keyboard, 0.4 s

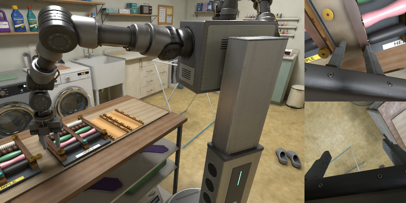R 378 129 1166, 0 100 0, -93 0 -36, 110. L -419 486 645, 0 100 1, 97 0 25, 40. Base. Camera 582, 0 40 92, 100 -1 0

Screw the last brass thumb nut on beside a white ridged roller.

L> a30 r1 w7 q38
